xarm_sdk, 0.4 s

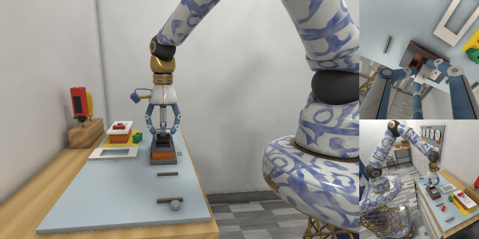R 477 -164 104, 1 0 -100, -3 -100 0, 34, tips 0 -14 142, 28 9 146, -29 10 146. Base. Camera 495 409 302, -12 -96 -27, -99 12 1
arm.set_servo_cartesian([477.2, -164.1, 104.1, 179.8, -0.7, -1.5])
arm.set_gripper_position(204)
arm.move_thumb(0.0, -14.4, 142.4)
arm.move_index(28.4, 9.1, 146.1)
arm.move_middle(-29.1, 10.2, 145.9)
base.move(0.0, 0.0, 0.0)

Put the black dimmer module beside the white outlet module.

arm.set_servo_cartesian([479.2, -165.0, 96.5, 178.0, -0.5, -2.0])
arm.set_gripper_position(116)
arm.move_thumb(0.0, -14.6, 142.4)
arm.move_index(11.7, 6.4, 140.9)
arm.move_middle(-12.7, 7.0, 140.7)
base.move(-0.1, 0.1, 0.0)
